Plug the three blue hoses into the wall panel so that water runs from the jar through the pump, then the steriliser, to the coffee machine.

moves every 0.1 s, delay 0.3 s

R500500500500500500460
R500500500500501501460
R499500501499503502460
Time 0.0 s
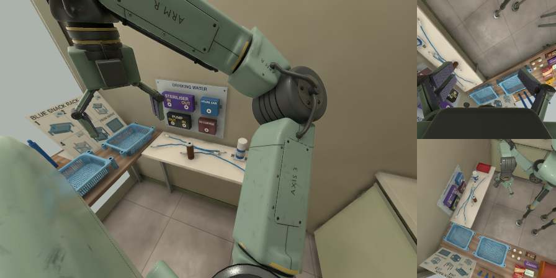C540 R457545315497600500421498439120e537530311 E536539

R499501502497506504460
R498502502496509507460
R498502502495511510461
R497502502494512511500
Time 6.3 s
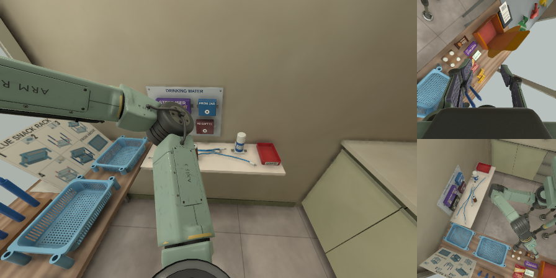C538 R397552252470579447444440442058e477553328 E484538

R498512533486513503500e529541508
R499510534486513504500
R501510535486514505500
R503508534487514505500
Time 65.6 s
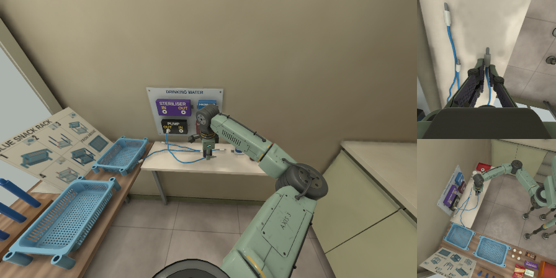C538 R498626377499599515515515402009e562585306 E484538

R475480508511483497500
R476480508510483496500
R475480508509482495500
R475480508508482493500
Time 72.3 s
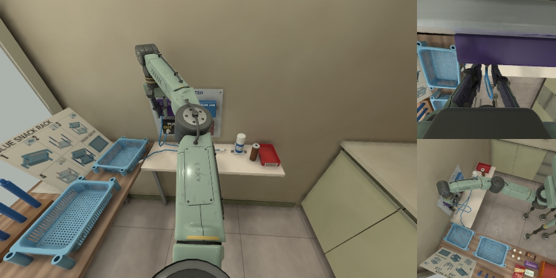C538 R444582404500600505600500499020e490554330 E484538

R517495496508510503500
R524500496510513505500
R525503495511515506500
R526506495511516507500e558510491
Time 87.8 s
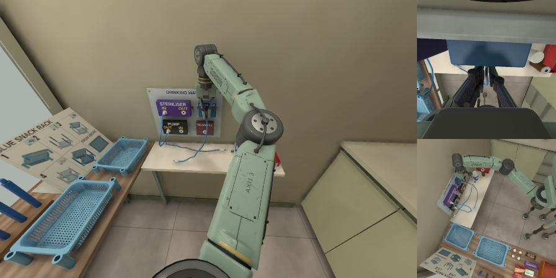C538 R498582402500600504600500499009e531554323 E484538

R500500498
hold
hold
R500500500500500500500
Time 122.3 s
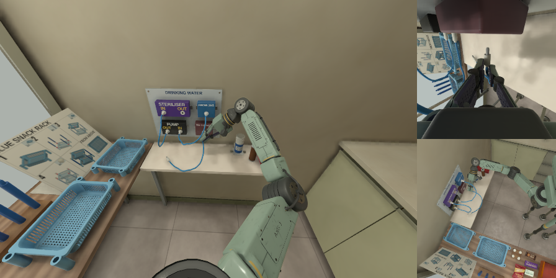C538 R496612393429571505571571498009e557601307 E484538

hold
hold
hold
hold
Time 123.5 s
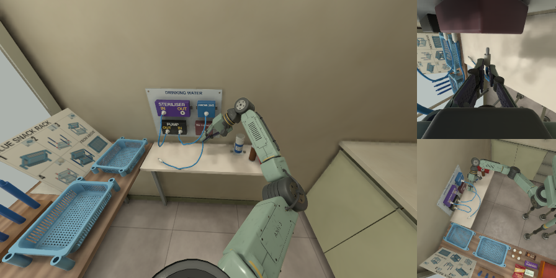C538 R496612393429571505571571498009e557601307 E484538

hold
hold
hold
hold
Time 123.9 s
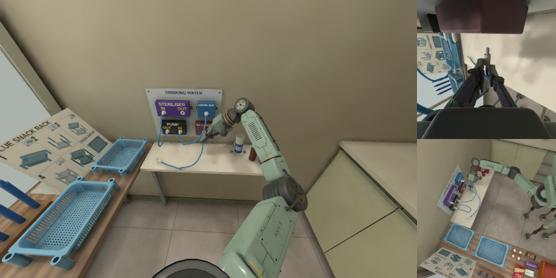C538 R496612393429571505571571498009e557601307 E484538

hold
hold
hold
R500500503501500500500
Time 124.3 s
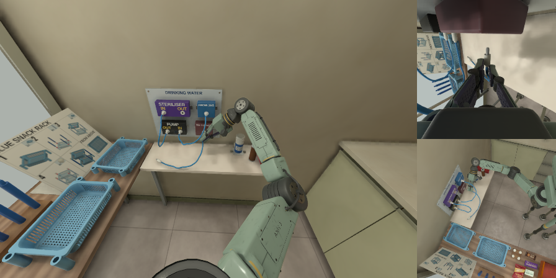C538 R496612393429571505571571498009e557601307 E484538

R500500507501499500500
R500500510e496493505
R500500510
R500500509
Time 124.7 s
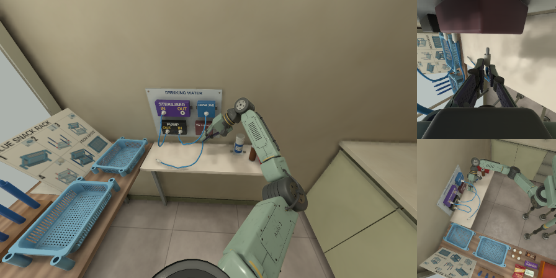C538 R496612393429571505571571498009e557601307 E484538

R500500508
R500500507
R501500506501501500500
R501500506504504500500
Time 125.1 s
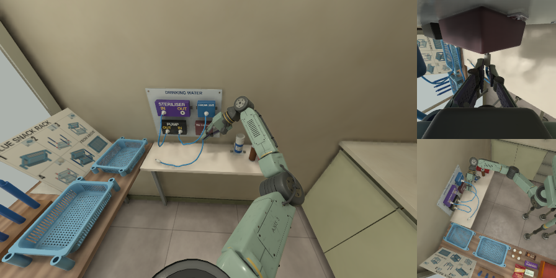C538 R496612397429571505571571499009e555599310 E484538

R501500507508507500500
R502499508510509500500
R503499510510510501500
R504500513507508501500
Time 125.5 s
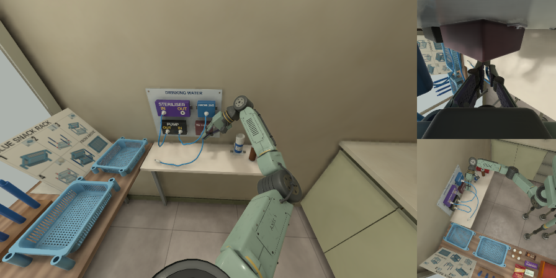C538 R496612398430571506571571499009e554599311 E484538

R504501516505506500500
R504501520505506500500
R504502522506507500500
R504503523
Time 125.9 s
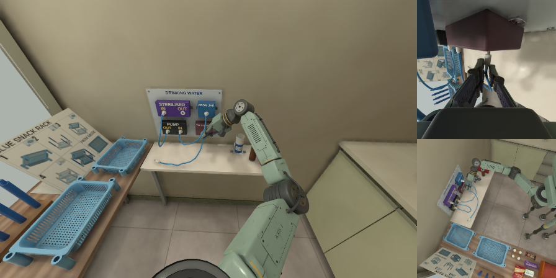C538 R495612399430569518570571500009e558603307 E484538

R500503502500500500500
hold
hold
hold
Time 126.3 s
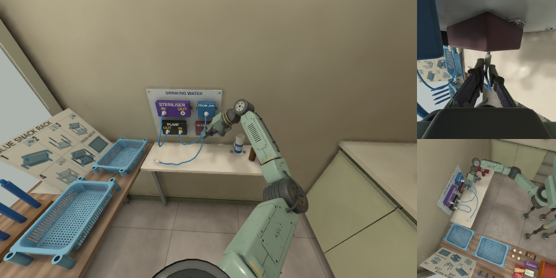C538 R496611399430570517571571499009e558603308 E484538

hold
hold
R502500503
R504500506500501500500
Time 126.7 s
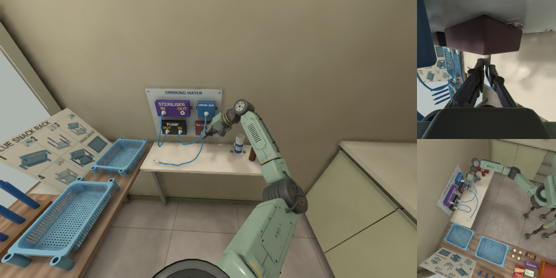C538 R495612399430570517571571499009e558603307 E484538

R504501508
R503501510
R502501511
R502501512
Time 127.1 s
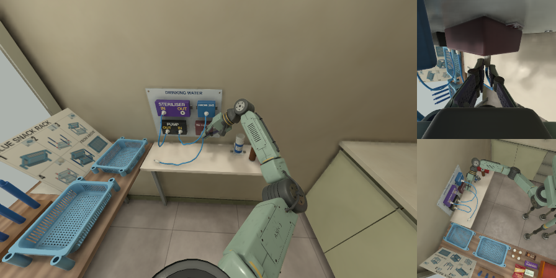C538 R496612400430570516570571499009e557602308 E484538

hold
hold
R502501508
hold
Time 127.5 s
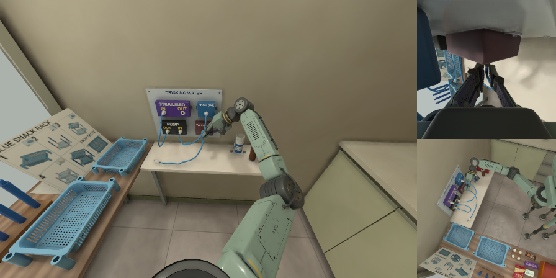C538 R496612401430570515570571499009e556601309 E484538

hold
R502501505
R501501503501502500500
R501501501500501500500
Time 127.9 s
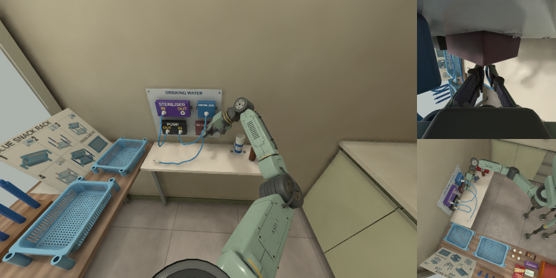C538 R496612401430570515571571499009e555601310 E484538

R500501499500500500500
R500501498
hold
hold
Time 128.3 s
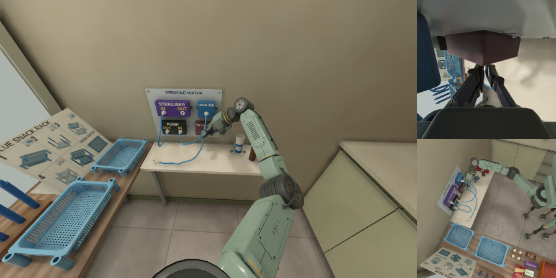C538 R496612401430570515570571499009e556602309 E484538

R500500500500500500500
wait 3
R500500499500500500511
hold
R500500500
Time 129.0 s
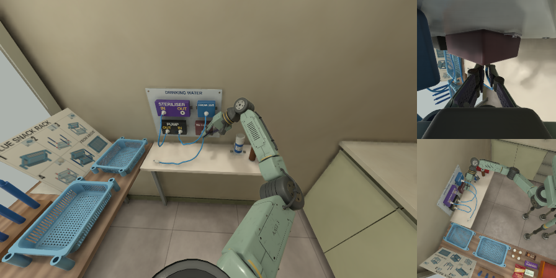C538 R496612401430570516570571500009e556602309 E484538

hold
hold
R502498498
R505496495499499500500
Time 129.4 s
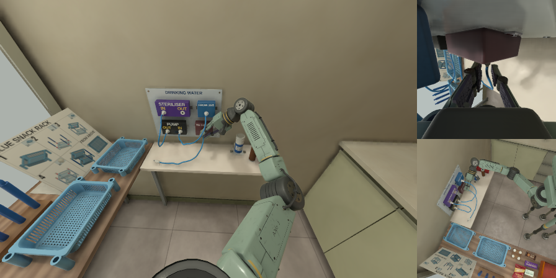C538 R496612401430570516570571500020e556602309 E484538

R510492491499499499500
R515489488501499498500
R516491479505498496500
R514497469508496493500
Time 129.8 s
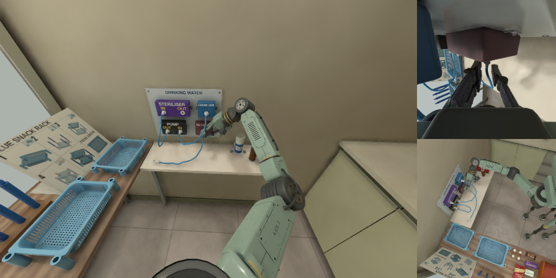C538 R497611400430570516570571500020e556602308 E484538

R509504461510494490500e523510469
R503508457512493488500e523510466
R494510457512493487500
R486512457512493486500
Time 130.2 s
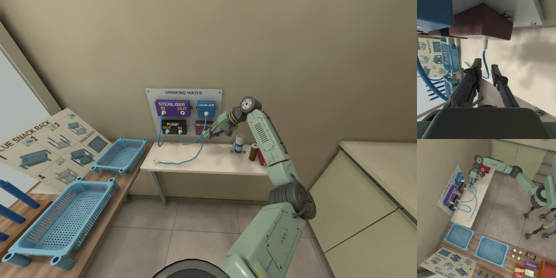C538 R503608392434573518574567506020e562603302 E484538

R477513461511493486500
R471513466510492486500
R466512472509492485500e501493502
R463512477508492485500e498487511
